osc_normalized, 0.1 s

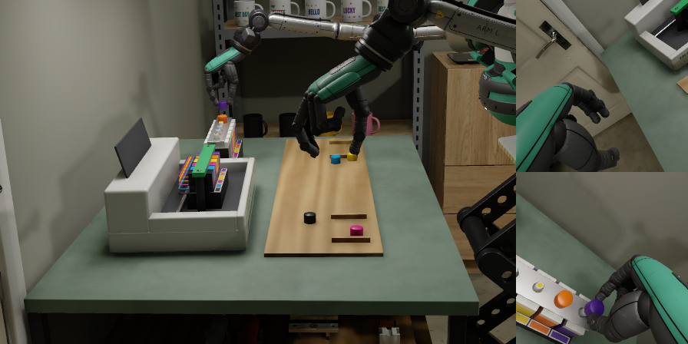R 714 -362 158, -1 1 -100, 100 4 -1, 10, tips 15 27 124, 16 59 126, 7 45 63, -10 42 56, -22 41 51. L 430 430 247, 0 0 -100, -100 0 0, 43, tips 15 -18 125, 24 -76 125, 6 -76 125, -10 -40 66, -21 -39 59. Base. Camera 433 1466 528, 10 -95 -29, -99 -9 -4

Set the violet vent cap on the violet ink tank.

[0.005, -0.003, -0.043, 0.000, 0.000, 0.000, 1.00, 0.000, 0.000, 0.000, 0.000, 0.000, 0.000, 0.000, 0.000, 0.000, 0.000, 0.000, 0.000, 0.000, 0.000, 0.000, 0.000, 0.000, 0.000, 0.000, 0.000, 0.000, 0.11, 0.000, 0.000, 0.000, 0.000, 0.000, 0.000, 0.000, 0.000, 0.000, 0.000, 0.000, 0.000, 0.000, 0.000, 0.000, 0.000, 0.000, 0.000]
